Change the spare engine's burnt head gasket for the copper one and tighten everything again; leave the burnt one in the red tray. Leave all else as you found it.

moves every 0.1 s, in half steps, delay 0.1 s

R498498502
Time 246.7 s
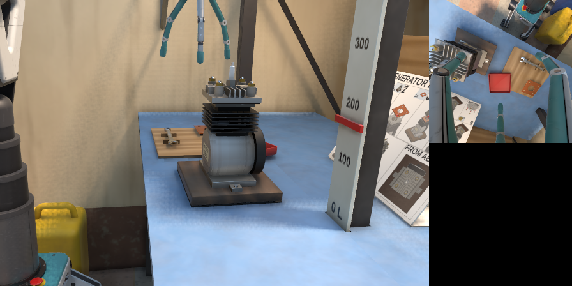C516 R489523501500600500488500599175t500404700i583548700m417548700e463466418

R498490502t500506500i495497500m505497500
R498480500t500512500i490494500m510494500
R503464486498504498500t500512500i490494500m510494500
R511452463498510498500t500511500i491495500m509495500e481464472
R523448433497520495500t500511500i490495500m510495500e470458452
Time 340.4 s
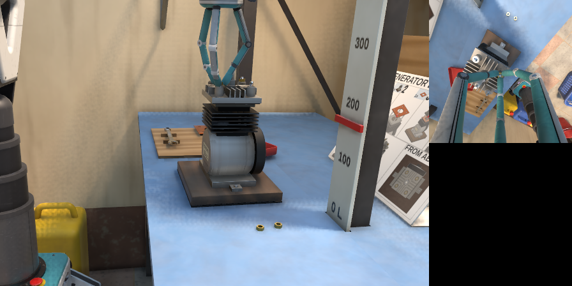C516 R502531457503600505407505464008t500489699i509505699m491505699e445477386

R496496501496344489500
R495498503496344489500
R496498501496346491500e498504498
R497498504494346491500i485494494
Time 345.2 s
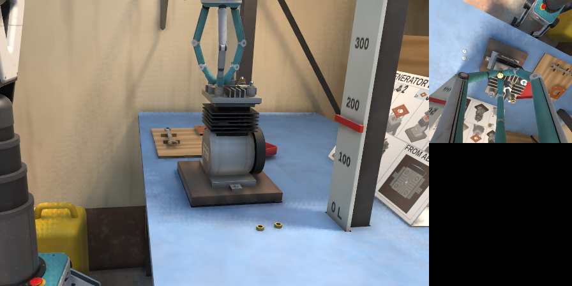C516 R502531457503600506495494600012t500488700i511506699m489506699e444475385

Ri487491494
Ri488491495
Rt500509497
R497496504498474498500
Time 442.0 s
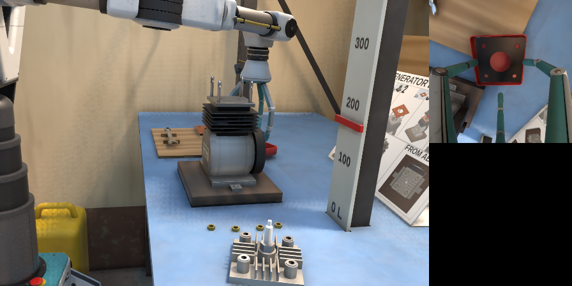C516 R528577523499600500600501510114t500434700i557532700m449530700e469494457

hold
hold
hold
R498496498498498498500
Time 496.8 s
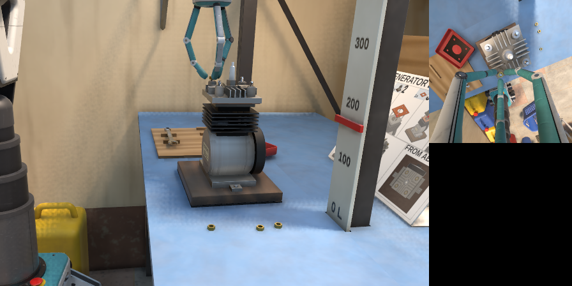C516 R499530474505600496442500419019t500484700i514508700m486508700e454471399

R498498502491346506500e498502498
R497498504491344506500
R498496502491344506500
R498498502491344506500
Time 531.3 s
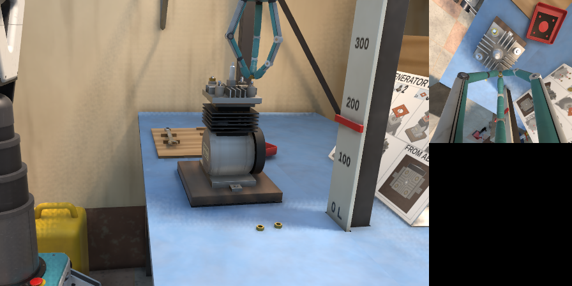C516 R520527461499600500593501536010t500489699i510505699m490506699e456474402

R498506502
R496504501
R496502501500500500500
R498502502
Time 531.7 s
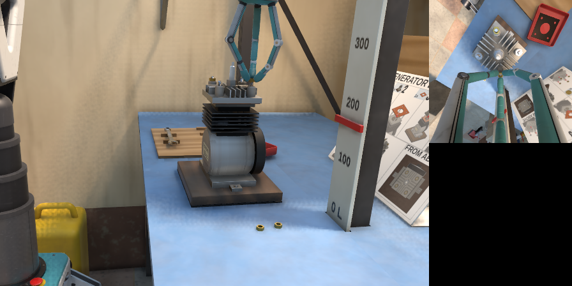C516 R520529461500600500592500539010t500489699i510505699m490506699e456474401

R498502502
R498502502
hold
hold
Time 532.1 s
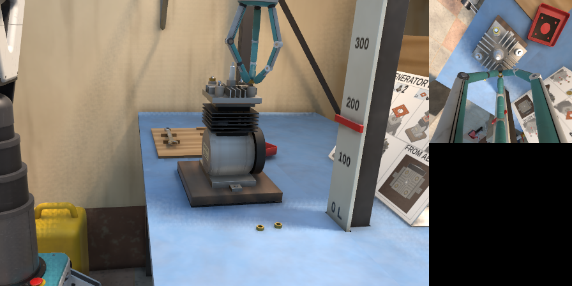C516 R520529461500600500592500539010t500489699i510505699m490506699e456475401

hold
Rt500501500i499499500m502500500
Rt500501500i500500501m500500501
Rt500499500i501500500m499500500
Rt500498500i501501500m498500500
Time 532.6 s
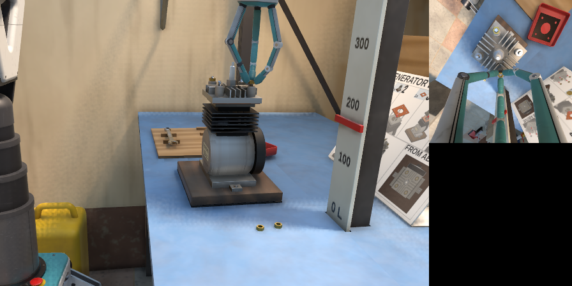C516 R520530461500600500592500539011t500489699i511506700m489506700e456475401

Rt500497500i502501499m498501499
Rt500497500i503502500m498502500
hold
Rm499501500
R498498502500500502500
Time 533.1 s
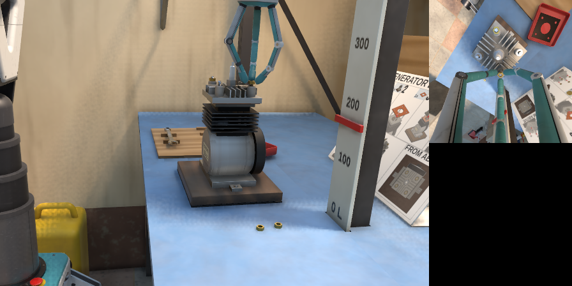C516 R520529461500600500592500539018t500485699i513507700m487508700e456475401

R498500502503500505500
R500504500505500507500
R500506500506500509500
R500504500504500509500t500505500i495498500m504497500
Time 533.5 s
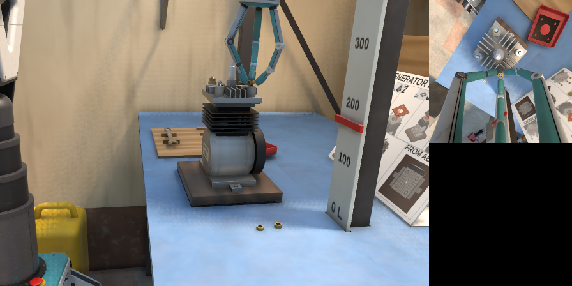C516 R520530461497600502592502539018t500485699i514507700m487508700e456475401

hold
Rt500505500i495497500m504497500
Rt500502499i496498498m504498498
Rt500506497i491495496m509495496
Rt500508497i489493495m511494495
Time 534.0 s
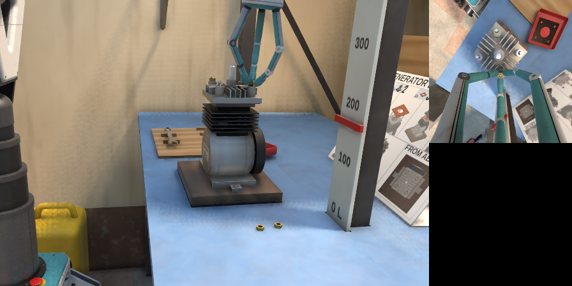C516 R520531461494600503592504539010t500489699i510506700m490506699e457476402

R497498504498526500500t500508497e500494500
R498496502496572501500
R498496502493614503500
R498496502493640505500
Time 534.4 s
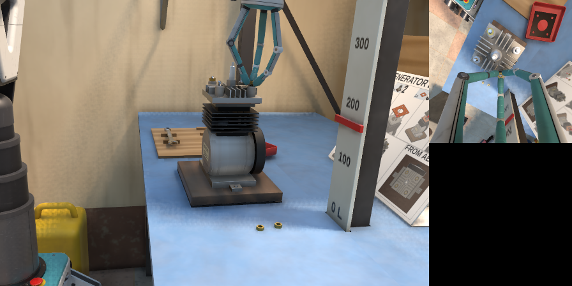C516 R520531461494600503598505518009t500489699i510505699m491506699e457475402

R498496502491650504500t500508497i488495495m510493496
R498496502491654506500t500509496i486494494m511492495
R497498504491656506500t500511496i485493494m513491494
R498498502491656506500e500496500
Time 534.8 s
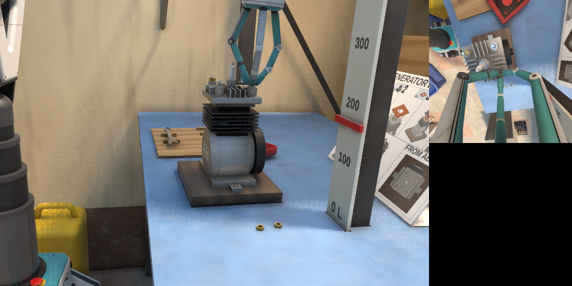C516 R520531461494600504579507440008t500489698i509505699m491505699e457475402

R498496502491656504500
R498496502489656504500
R498496502491656504500
R498496502491656506500
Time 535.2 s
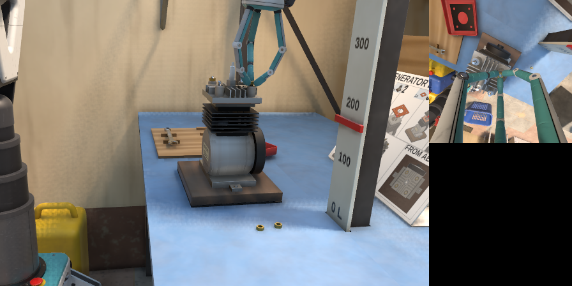C516 R520531461494600504504504400008t500490698i509505699m491505699e457474402

R498496502491656506500
R498498502491656506500
R496498501489654504500e500494500
R496496501489654504500
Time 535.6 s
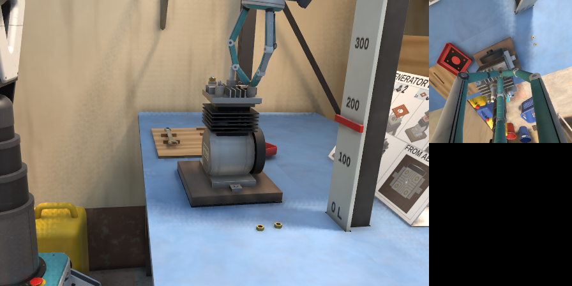C516 R520531461494600504426498432008t500490698i509505699m491505699e457474402

R496496501491654506500
R498496502491656506500
R498498502491656506500
R497496504491656506500e500490502
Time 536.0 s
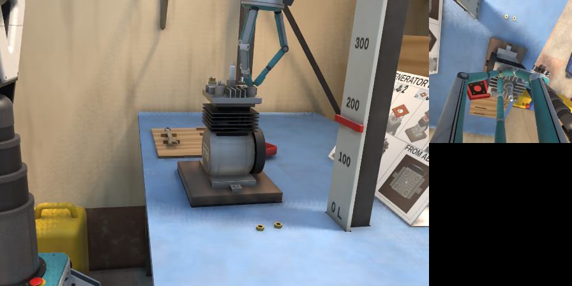C516 R520531461494600504401493512008t500490698i509505699m491505699e456473402

R495496503491656504500
R496496501491656504500
R498498502491656506500
R498498502491656506500
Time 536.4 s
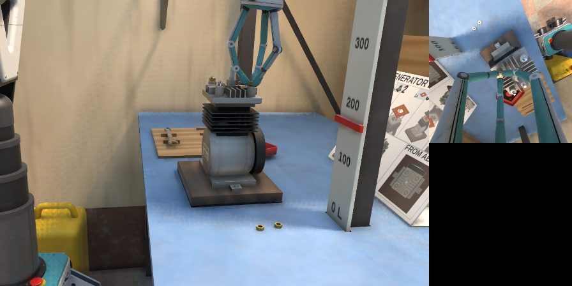C516 R520531461494600504446494584008t500490698i509505699m491505699e456472401

R498496502491630504500t500505498i493496497m507496497
R497496504495582503500t500499500i499500500m500499500
R497496504498540502500i501500500m499500500
Rt500498500i501501500m498500500
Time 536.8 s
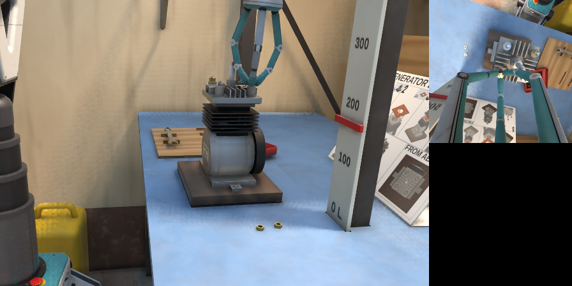C516 R520531461494600504509497600010t500489698i510506699m490506699e456471402

Ri501501500m498501500
Rt500499500
R496496501500474498500
R498492502505426497500
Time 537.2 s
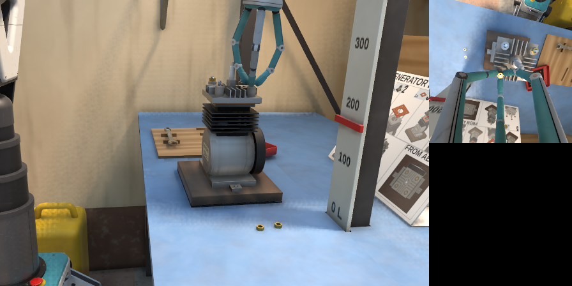C516 R520531461494600504512497599013t500487698i511506699m488506699e456471402

R498490502507384495500i502501500
R498492502509358496500
R498494502509350494500
R498496502509346494500t500501500
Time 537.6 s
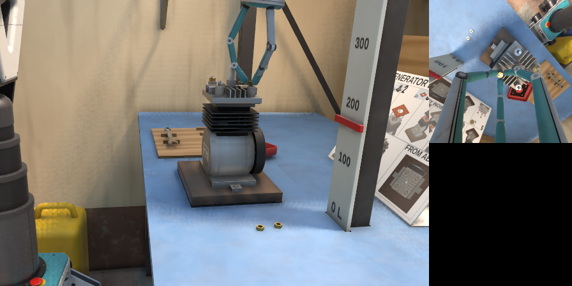C516 R520530461494600504453493588015t500487698i512507699m488507699e456472402

R496496501509344494500t500499500
R496498501509344494500i501500500m499501500e498502498
R498498502509344494500t500498501
R498496502509344494500t500498501
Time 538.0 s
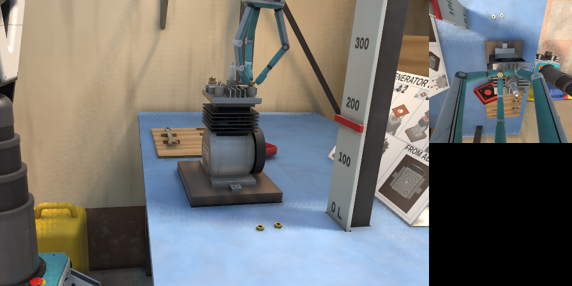C516 R520530461494600504402493520016t500486698i513508699m487507699e456473402

R498496502509344494500m499501500
R498498502509346494500
R497498504509346494500
R495498503509344494500
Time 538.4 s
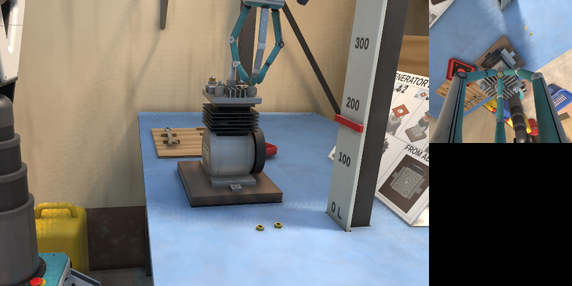C516 R520530461493600504421497438018t500484699i513508699m487507699e456473402

R498496502509344494500
R498498502509344494500
R498498502509346494500
R496498501509346494500e502502500
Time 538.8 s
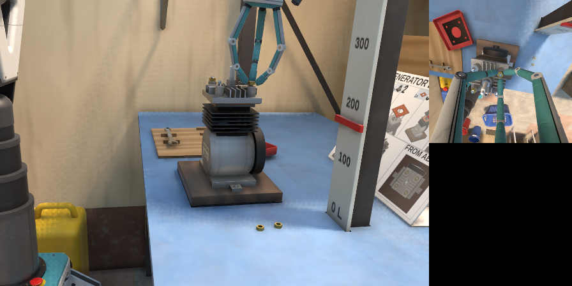C516 R520530461494600504497503400018t500484699i513508699m486508699e457474402

R496498501509344494500
R498496502509344494500
R498496502509344494500
R498498502509344496500
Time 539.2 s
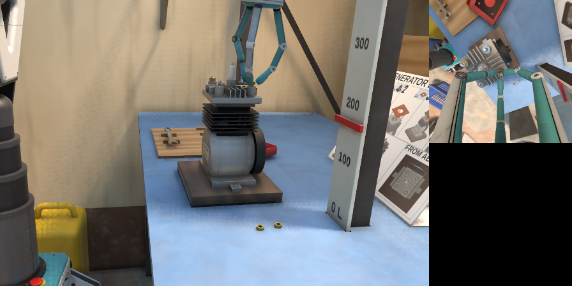C516 R520530461494600504574507434018t500484699i513508699m486508699e457474402

R498500502509344496500t500505500i496498500m503498500
R497504504509346496500
R497504504507372495500t500505500i496498500m503498500
R498504502505418497500t500500499i501500500m503498500
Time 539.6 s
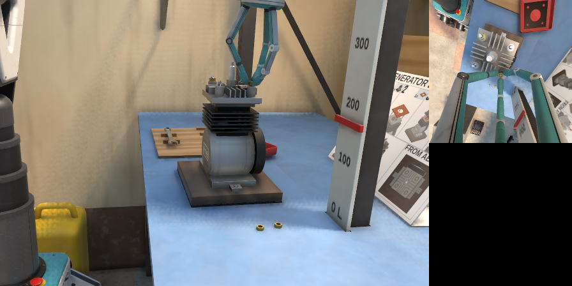C516 R520530461494600504599506514013t500488700i511507700m488507699e457476402

R498502502502460498500t500505498i495496498m505497498
Rt500509497i489493495m510494496
Rm509495496
hold
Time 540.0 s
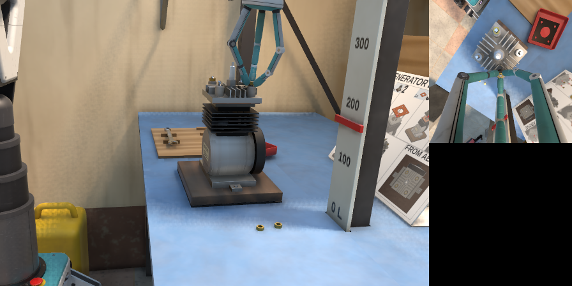C516 R520531461494600504592504539009t500489699i510505699m490505699e457476402

R498498502500508500500
R498498502498548502500e498496498
R498498502493594503500
R498496502491632504500
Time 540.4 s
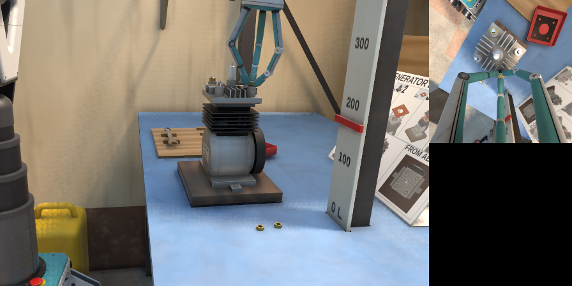C516 R520531461494600504596505527009t500490699i510505699m491506699e457476402

R497496504491648504500
R498498502491654504500t500509497i488494496m509493496
R498498502491654504500t500510496i487494495m511492495
R498498502491654506500t500511496i486493495m513492495
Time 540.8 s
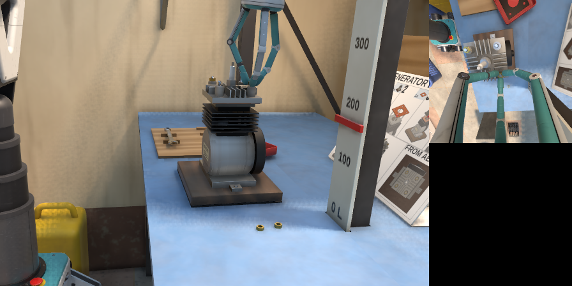C516 R520531461494600504585507448009t500490699i509505699m490505698e457475402

R498498502491656506500i486492494e496494497
R498498502491656506500
R498496502489656504500m513492494
R498498502489656504500
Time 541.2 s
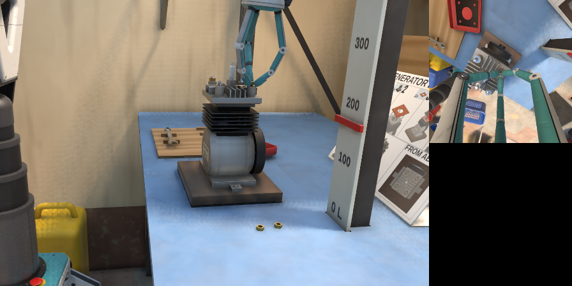C516 R520531461494600504515505401008t500490699i509505699m491505699e457475402

R498498502491656506500
R496498501491656506500
R496498501491654506500
R496498501491654506500
